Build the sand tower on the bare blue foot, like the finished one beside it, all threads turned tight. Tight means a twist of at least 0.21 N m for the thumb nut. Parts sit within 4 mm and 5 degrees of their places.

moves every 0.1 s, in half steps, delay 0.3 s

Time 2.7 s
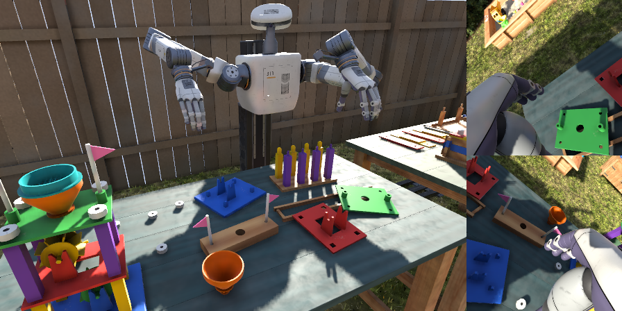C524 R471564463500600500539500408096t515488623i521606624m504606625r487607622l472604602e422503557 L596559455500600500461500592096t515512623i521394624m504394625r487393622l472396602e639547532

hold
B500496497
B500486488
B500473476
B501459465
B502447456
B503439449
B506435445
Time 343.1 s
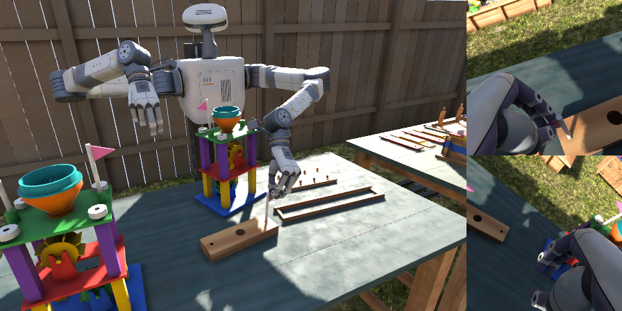C524 R445560431500600500539500408021t515529624i524564626m506565625r490540566l479539559e360535482 L529606416468593483451499587000t515460624i524447625m506447625r491460560l479460554e582543510

L510424509501498498500r499499499l500499498e509450511
L515402519501496498500
L523388534501492498500
L529380549501492498500r500499499
L529382563503492499500e535432550
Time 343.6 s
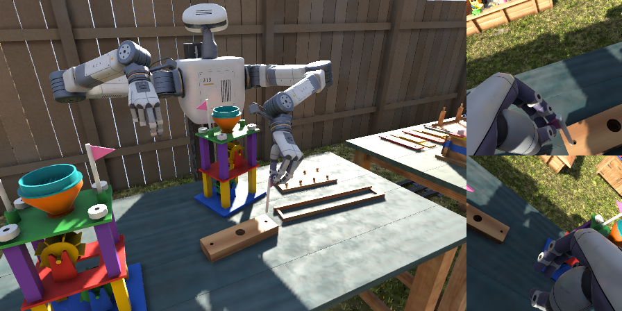C524 R445561431500600500539500408021t515529624i524564626m506565625r490540566l479539559e360535482 L530593417468593483450499587000t515460624i524447625m506447625r490459557l478459552e584537512

L527384575503490499500e533430556
L520392584503490497500e530434559
L513396592503490497500e525440560
L501402599503490499500e520442558
L487406603503488499500e513444554
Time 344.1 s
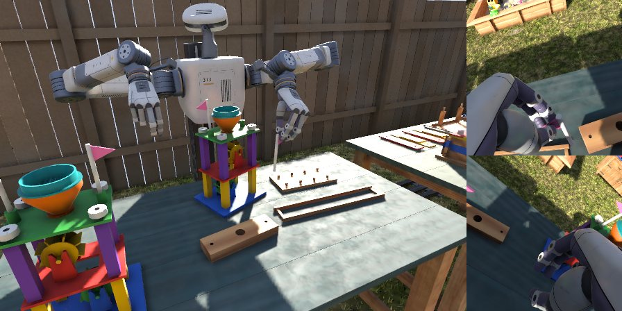C524 R445560431500600500539500408021t515529624i524564626m506565625r490540566l479539559e360535483 L537565431471594481443499582000t515460624i524447625m506447625r490458556l478458551e591521522

L468414605501490498500e500442546
L449426604503490497500
L434438599503490497500
L420454588503492499500
L420472569503494499500
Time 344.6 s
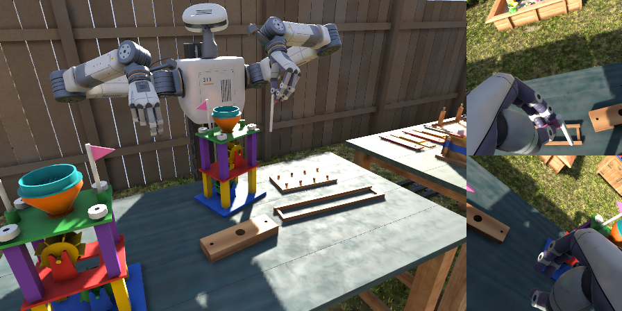C524 R445560431500600500539500408021t515529624i524564626m506565625r490540566l479539559e360535483 L534542455474594479436500577000t515460624i524447625m506447625r490458556l478458551e595507536

L425490552503496499500e454456486
L441504534
L458516521500498500500
L478516510
L492510504
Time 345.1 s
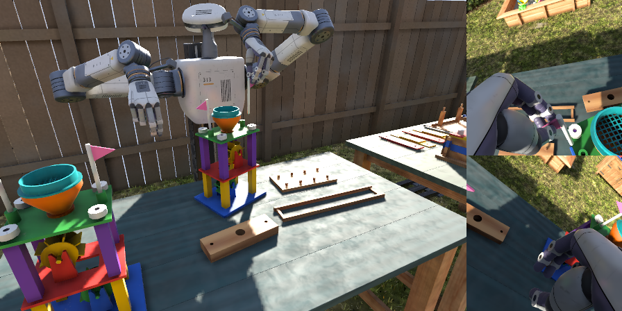C524 R445560431500600500539500408021t515529624i524564626m506565625r490540566l479539559e360535482 L517534473478595479432500573000t515460624i524447625m506447625r490458556l478458551e587495537

Lt501490497i498507497m500505498r500499500
hold
hold
L498508499499492497500
L496514499497486497500
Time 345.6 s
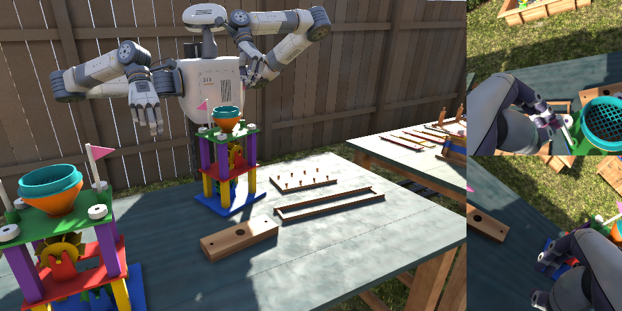C524 R445560431500600500539500408021t515529624i524564626m506565625r490540566l479539559e360535482 L513536475478595478431500573000t515461624i523447625m506447625r490457556l478458551e583492535

L494512498497488497500
hold
L500500500
hold
hold
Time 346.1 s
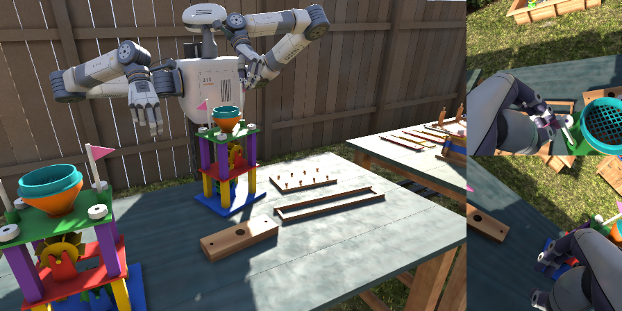C524 R445560431500600500539500408021t515529624i524564626m506565625r490540566l479539559e360535483 L512538475481595476427502568000t515461624i523448625m506447625r490457556l478458551e581491533

L500500500500498500500
L502500501501494498500
L501504503501492498500
L501508503
L500512500
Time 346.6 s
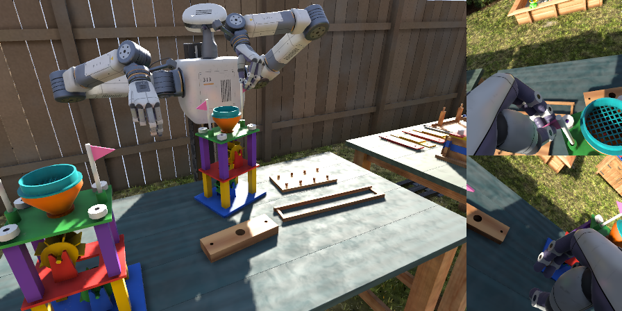C524 R445560431500600500539500408021t515529624i524564626m506565625r490540566l479539559e360535482 L512538475481595475426503567000t515461624i523448625m506447625r490457556l478458551e580491533

L500514500
L500514500
L500512500i499505498
L500512500
L500514500
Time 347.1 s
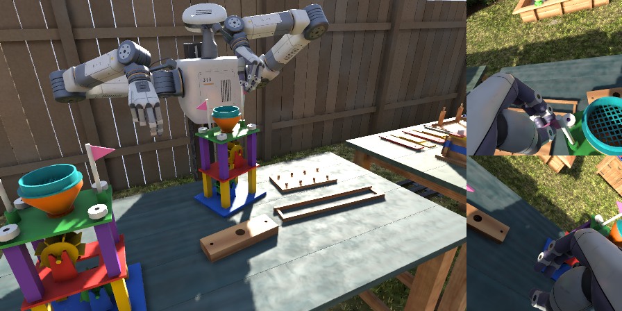C524 R445560431500600500539500408021t515529624i524564626m506565625r490540566l479539559e360535482 L513540475482595475424503565000t515461624i523448625m506447625r490457556l478458551e579491532

L500514500
L500514500
L500512500
L500510500
L500508500
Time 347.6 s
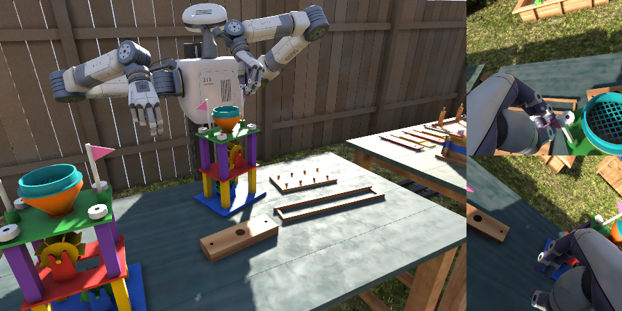C524 R445560431500600500539500408021t515529624i524564626m506565625r490540566l479539559e360535482 L513544475482595475424503565000t515461624i523447625m506447625r490457556l478458551e580492531

hold
hold
L500500500
hold
hold
hold
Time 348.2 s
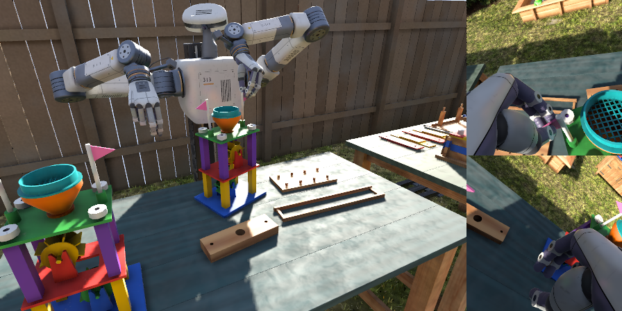C524 R445560431500600500539500408021t515529624i524564626m506565625r490540566l479539559e360535482 L513545475482595475424503565000t515461624i523447625m506447625r490457556l478458551e580493530

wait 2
Lt501494498i499503499m500503499
L500498500t500499500i500501500m500501500
L500494500t500502500i500498500m500498500
L501488503t500504500i500496500m500496500
L506470508t500509500i500490500m500490500r500501502l500501501
L514452515501502498500t500521500i500481500m500481500r500503503l500502504
L543444522503506497500t500530500i500476501m500470500r500503504l500501503
L578452526504510493500t500534500i500464500m500468500r500501506l501501505
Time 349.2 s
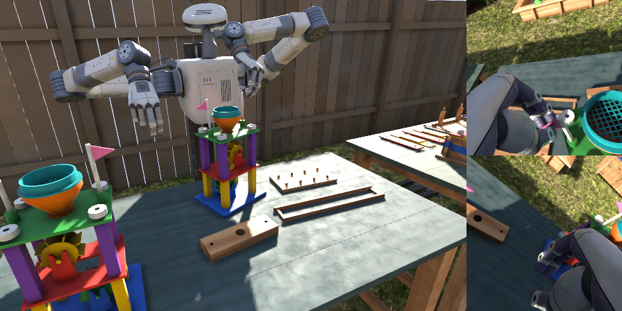C524 R445560431500600500539500408021t515529624i524564626m506565625r490540566l479539559e360535483 L513544475482595475424503565003t515463624i523445625m506445625r490457556l478458551e580493531

L613472529505514491500i500474500m500475500
L631494530507518490500t500513499i500484498m500486499r500501503l500500503e592552595
L638514528510520488500i500496499r500500502l500500502e590566601
L635522525510522486500r500500502l500500502e580574600
L633530522511524485500e570582599
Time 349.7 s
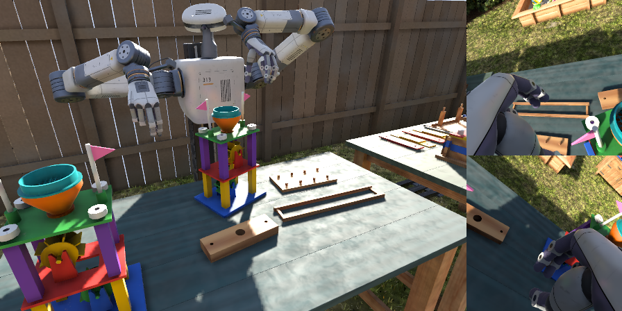C524 R445560431500600500539500408021t515529624i524564626m506565625r490540566l479539559e360535483 L526533480485596478428504569081t515502625i524405626m506406626r490460563l479460556e591494543

L633538522511526485500e555584599
L633546522512524487500r500500501l500501501e543582597
L630550521512524489500
L618554518512522489500
L606558516509518490500
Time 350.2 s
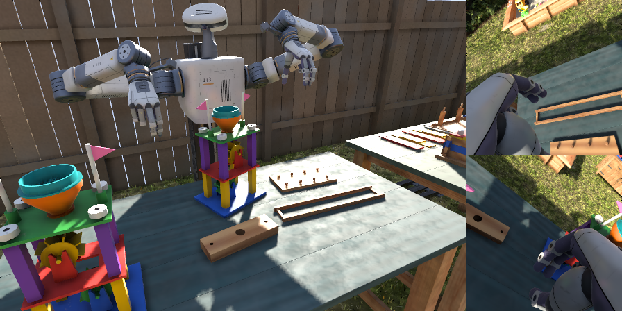C524 R445561431500600500539500408021t515529624i524564626m506565625r490540566l479539559e360535483 L559539487492599489443505582090t515505624i524401625m506400625r490460565l478460559e609513568

L584558513507514492500
L564556509504510495500
L538546505503508497500
L520536502
L506522500
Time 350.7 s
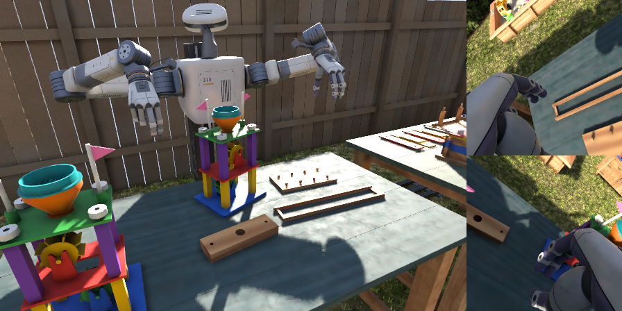C524 R445560431500600500539500408021t515529624i524564626m506565625r490540566l479539559e360535483 L587553492498600498458501591090t515505624i524401625m506400625r490460566l478461560e614529586

L500508500501500498500
hold
hold
hold
R482500499t500488500i500512499m500512500
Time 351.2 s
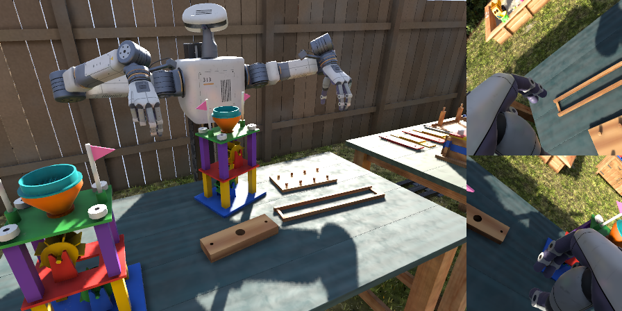C524 R445560431500600500539500408021t515529624i524564626m506565625r490540566l479539559e360535483 L593560493500600500461500592090t515505624i524401625m506400625r490460566l478461560e615533590

R460500494t500476500i499523500m500523500
R430500491i500523500m500522500
R410500487t500486500
R393500486
R386500484
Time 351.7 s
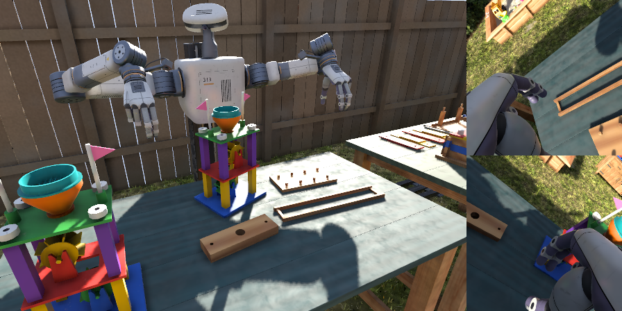C524 R440560430500600500539500408052t515513625i524581626m506581626r490540566l479539559e359536485 L593560493500600500461500592090t515505624i524401625m506400625r490460566l478461560e615533590

R386500484
R390500485
R400500486
R416500489
R436500491
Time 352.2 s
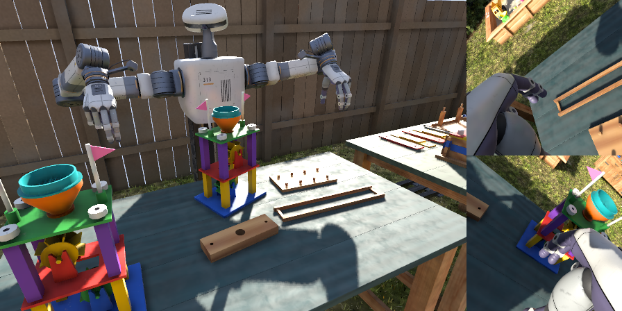C524 R414560427500600500539500408070t515504624i524589626m506589625r490540566l479539559e349542500 L593560493500600500461500592090t515505624i524401625m506400625r490460566l478461560e615533590

R454498494e497512516
R474500496
hold
hold
hold
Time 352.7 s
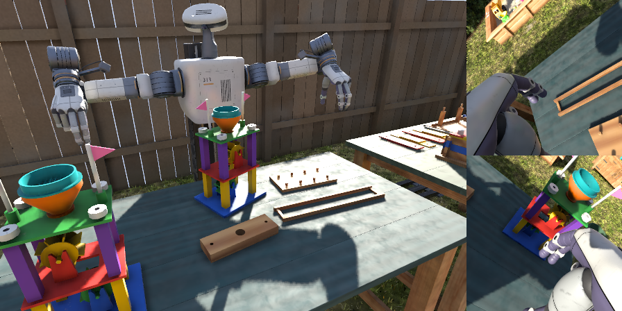C524 R397560424500600500539500408070t515504624i524589626m506589625r490540566l479539559e346545509 L593560493500600500461500592090t515505624i524401625m506400625r490460566l478461560e615533590

hold
hold
hold
hold
hold
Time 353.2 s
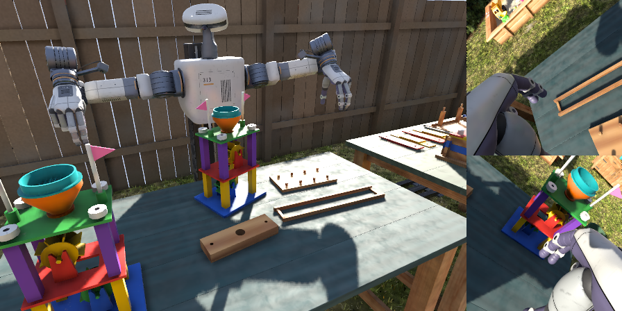C524 R396560424500600500539500408070t515504624i524589626m506589625r490540566l479539559e346546509 L593560493500600500461500592090t515505624i524401625m506400625r490460566l478461560e615533590

hold
hold
hold
hold
hold
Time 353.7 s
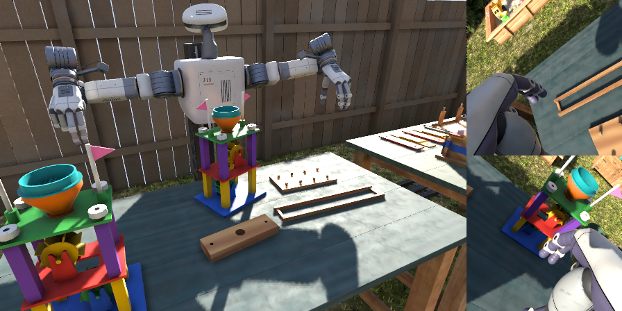C524 R396561424500600500539500408070t515504624i524589626m506589625r490540566l479539559e346546509 L593560493500600500461500592090t515505624i524401625m506400625r490460566l478461560e615533590

done
